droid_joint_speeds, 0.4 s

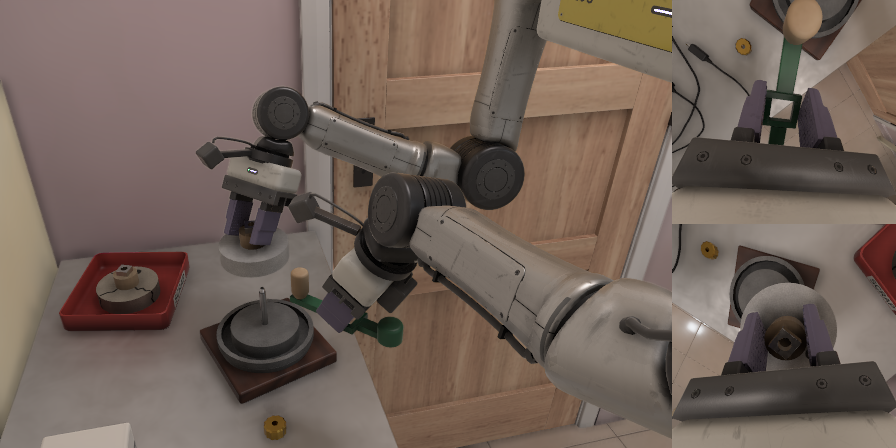R joints 8 -10 9 109 10 -95 135, 488 -187 190, 38 30 -87, 61 -79 0, 37. L joints 52 30 -91 113 -145 61 38, 413 12 188, 30 -38 -88, -79 -61 0, 34. Torso joints 669. Base. Camera 592 510 611, -28 -82 -51, -95 32 0

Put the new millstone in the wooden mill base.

[0.02, 0.00, -0.22, -0.15, 0.13, 0.02, -0.22, 0.70, 0.00, 0.00, 0.00, 0.00, 0.00, 0.00, 0.00, 0.71, 0.000, 0.000, 0.000, 0.000]
